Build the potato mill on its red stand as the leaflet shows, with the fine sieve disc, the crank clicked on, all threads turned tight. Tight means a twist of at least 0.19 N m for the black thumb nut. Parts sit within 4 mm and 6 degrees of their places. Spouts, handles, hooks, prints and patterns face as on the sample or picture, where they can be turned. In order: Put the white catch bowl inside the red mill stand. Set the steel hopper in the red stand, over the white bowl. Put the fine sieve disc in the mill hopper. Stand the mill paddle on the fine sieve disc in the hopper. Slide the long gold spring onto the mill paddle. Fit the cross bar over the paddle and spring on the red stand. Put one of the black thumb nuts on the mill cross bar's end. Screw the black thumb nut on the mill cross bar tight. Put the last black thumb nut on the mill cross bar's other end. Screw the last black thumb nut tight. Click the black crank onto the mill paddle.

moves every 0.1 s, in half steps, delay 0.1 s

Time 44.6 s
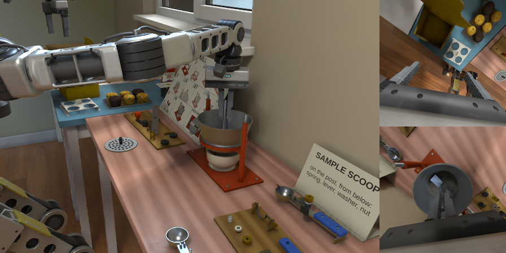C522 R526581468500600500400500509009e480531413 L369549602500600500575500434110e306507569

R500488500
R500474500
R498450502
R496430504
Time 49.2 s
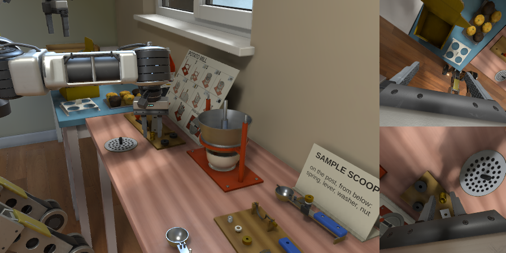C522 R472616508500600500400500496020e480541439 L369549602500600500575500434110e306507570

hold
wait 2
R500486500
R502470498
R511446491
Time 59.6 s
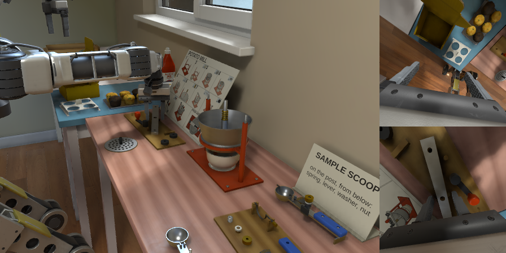C522 R470616546500600508400500491042e466546471 L369549602500600500575500434110e306507569

R500500500500500500473
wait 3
R500488500
R500472498
R507448489500498500500
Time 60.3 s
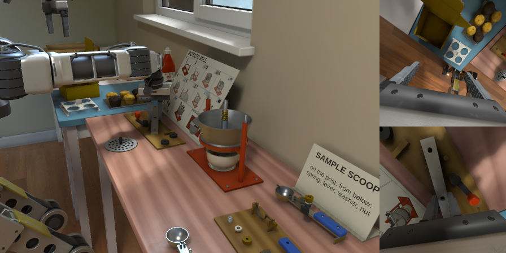C522 R470615546499600508400500491024e466546471 L369549602500600500575500434110e306507569

R517432474
R531426453498496500500
R541432434498492500500e535452437
R548440424498490500500
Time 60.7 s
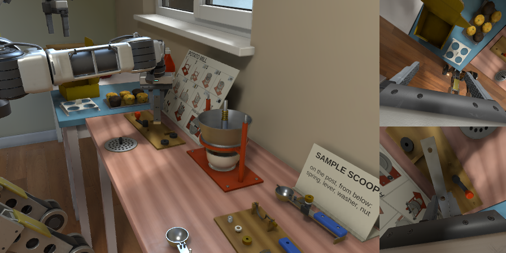C522 R473602540500600507401500489024e470539465 L369549602500600500575500434110e306507569

R551444419498490500500
R551446419498490502500
R551448419496492502500
R551448419496492500500
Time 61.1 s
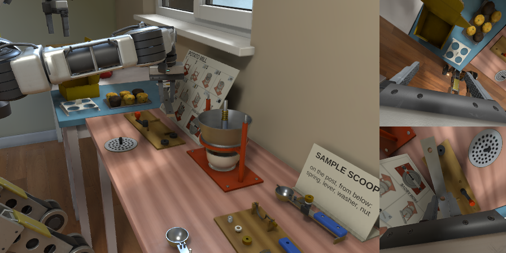C522 R484590523499600506402500482024e477531448 L369548602500600500575500434110e306507569

R549446419498490500500
R550446421498490500500
R550446421498490500500
R550448421496490500500
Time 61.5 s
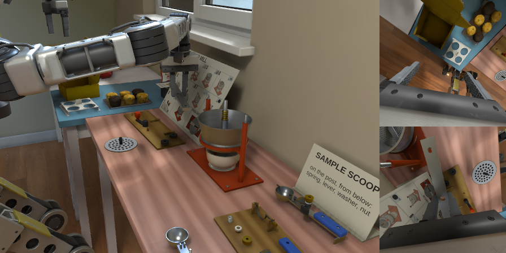C522 R495579506499600504403500475024e480527433 L369548602500600500575500434110e306507569

R551448419496490498500
R551446419498492498500
R551446419498492500500e493480453
R551448419498490500500
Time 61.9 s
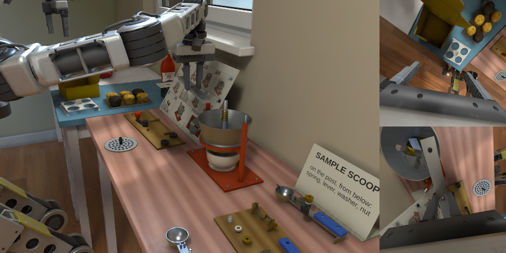C522 R506568488500600503405500468024e479525421 L369549602500600500575500434110e306507569

R551450419498490500500
R553462419496492500500
R550478421496492498500
R539510438498492498500
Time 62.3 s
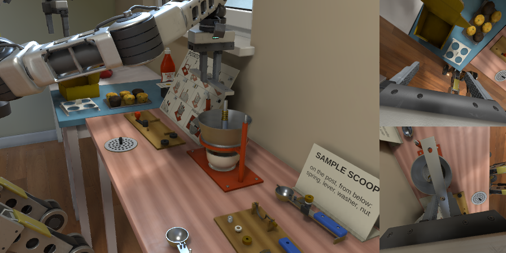C522 R517558471499600501408500461024e478522413 L369549602500600500575500434110e306507569

R527536456
R514544479498498500500
R505532492
R500518500
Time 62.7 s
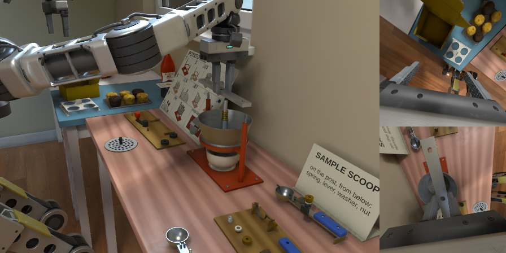C522 R523563461500600500409500458024e477525408 L369549602500600500575500434110e306507569

hold
R500502500
hold
hold
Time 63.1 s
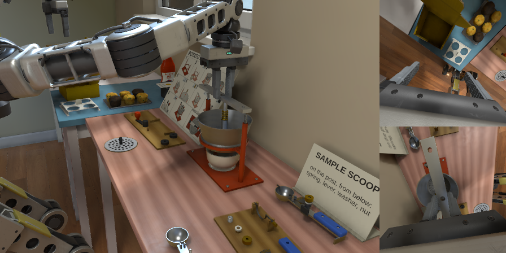C522 R523566460500600500409500458024e477526407 L369549602500600500575500434110e306507569

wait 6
R500498504
R501498506
R503498508
R505498511
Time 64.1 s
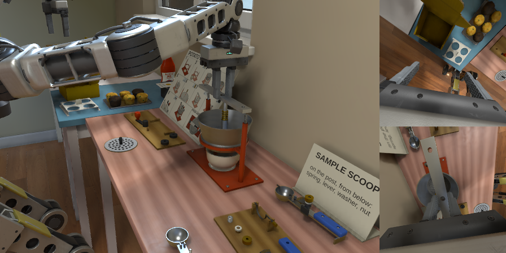C522 R523566461500600500409500458024e478526408 L369549602500600500575500434110e306507569

R505498511
R505500511
R503500510
R503500510
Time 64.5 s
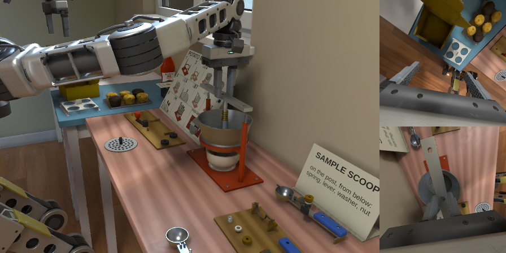C522 R524566463500600500409500458024e478526410 L369549602500600500575500434110e306507569

R505498511
R505500511
R505500511500498500500
R503502508
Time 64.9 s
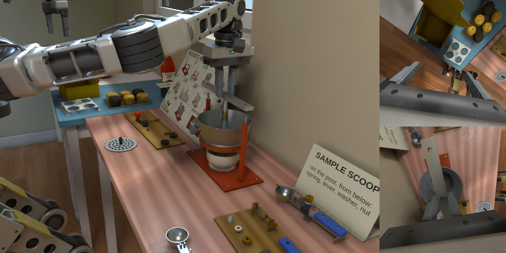C522 R525566465500600500409500458024e479526413 L369549602500600500575500434110e306507569

R503504506
R501508506
R502508504
R500508502
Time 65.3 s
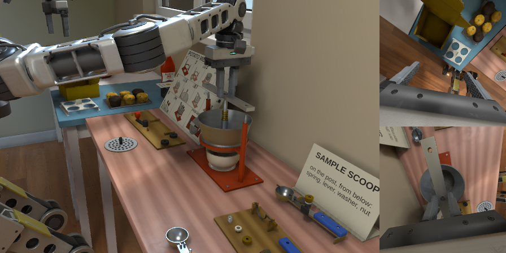C522 R526567467500600500410500457024e479526414 L369549602500600500575500434110e306507569

R500508500
R500510500
R500510500
R500510500
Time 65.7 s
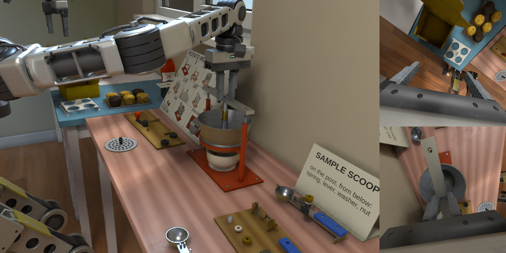C522 R526569467500600500410500457024e479527414 L369549602500600500575500434110e306507569

R500510500
R500510500
R500510500
R498508500
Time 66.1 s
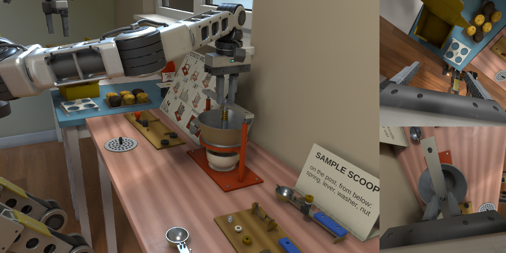C522 R526572468500600500410500457024e479528414 L369549602500600500575500434110e306507569

R498508500
R500510500
R500510500
R500510500
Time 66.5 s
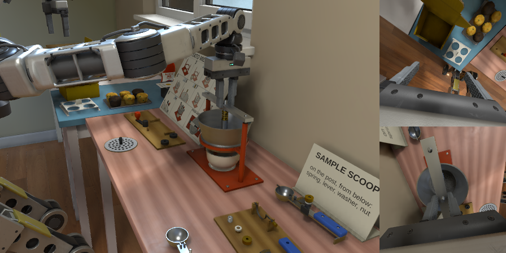C522 R526574468500600500410500457024e479529414 L369549602500600500575500434110e306507569

R500506500
R500502500
hold
hold
R500500500500500500511
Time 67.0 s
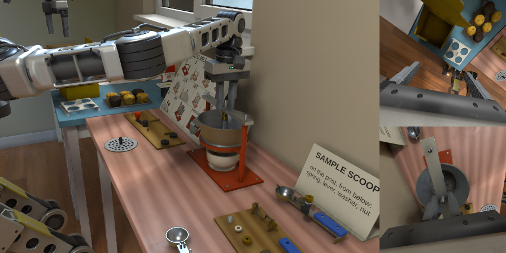C522 R526576468500600500410500457024e479530413 L369549602500600500575500434110e306507569

R498496500
R498488500
R498474502
R493450509500498500500
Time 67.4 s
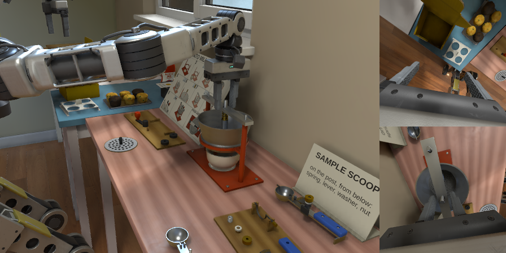C522 R526575467500600500410500457035e479529413 L369549602500600500575500434110e306507570

R484434520500496500500e494466517
R463444542500490500500
R445468563500486500512
R436498576500484500500
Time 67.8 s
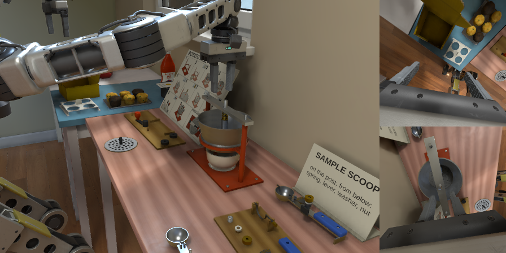C522 R522563472500600500411500454035e479524417 L369549602500600500575500434110e306507569

R434522580500484500500
R436540578500484500500
R436548576500484500500
R438556572502484500500
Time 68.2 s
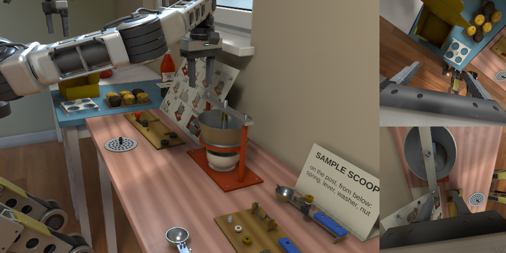C522 R508567489500600500418500443047e479524424 L369549602500600500575500434110e306507569

R443562569502484500500
R447570563500486502500e500518542
R452580557500488502500
R461590546500490500500
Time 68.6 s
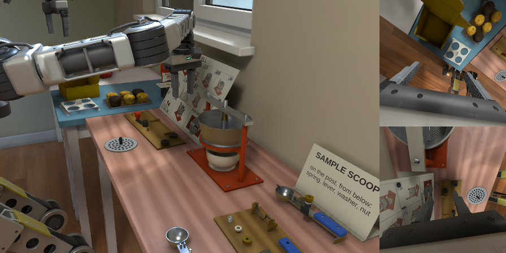C522 R496580504500600500425500434047e480528433 L369548602500600500575500434110e306507569

R470596533502492500500
R482592520
R491582511500498500500
R498560504
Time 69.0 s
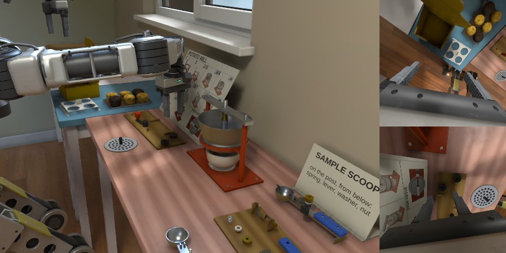C522 R489600512500600500429500430047e480536440 L369549602500600500575500434110e306507569

R500538500
R500520500
R502510500
hold
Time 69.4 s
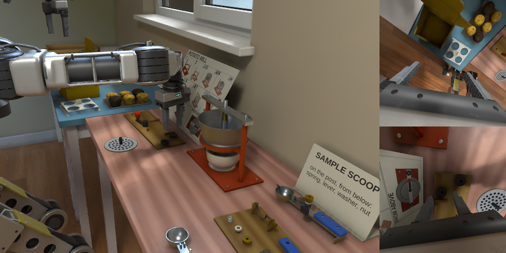C522 R488609512500600500429500430047e480541442 L369549602500600500575500434110e306507569

hold
hold
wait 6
R500506500
R500514500
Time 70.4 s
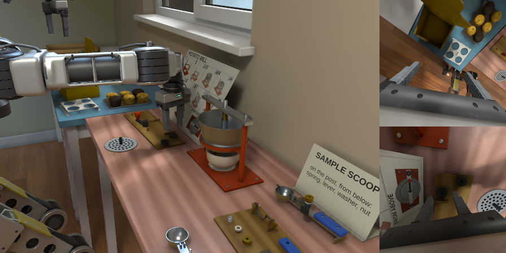C522 R489610512500600500429500430047e480541442 L369549602500600500575500434110e306507569

R500524500
R500532500
R500528500
R500520500
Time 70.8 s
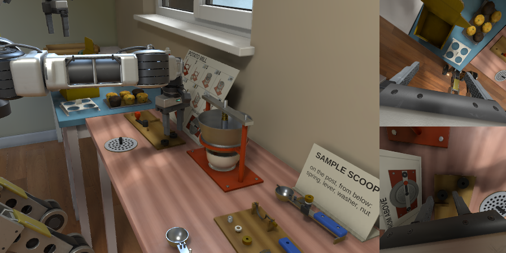C522 R489614512500600500429500430047e480544442 L369549602500600500575500434110e306507569

R500512502
hold
R500502500
R500500498500500500460
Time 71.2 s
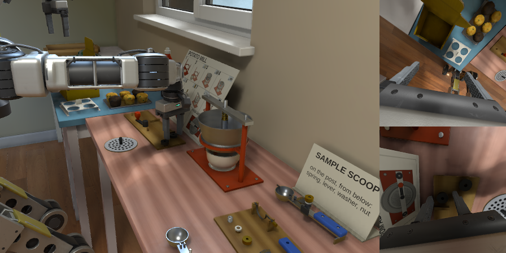C522 R489617512500600500429500430047e480545443 L369549602500600500575500434110e306507569

R500500500500500500460
R500500500500500500465
hold
hold
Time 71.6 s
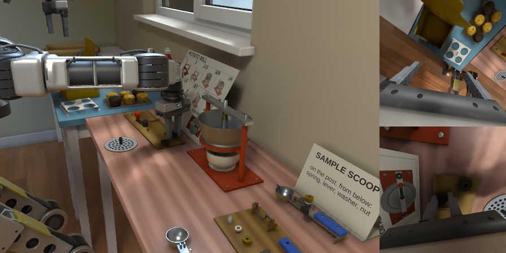C522 R489618512500600500429500430025e480545443 L369549602500600500575500434110e306507569

hold
R500488500
R500474500
R502450498
R504432496500496500500
R513414491500488500500
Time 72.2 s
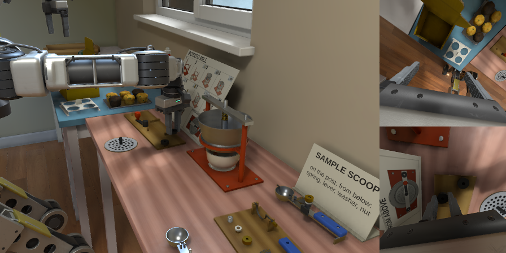C522 R489612512500600500429500430025e480543442 L369549602500600500575500434110e306507569

R522406484500478500500e500450480
R531404477500468500500e500454480
R539408474500462500500e498462478
R547414469500454500500
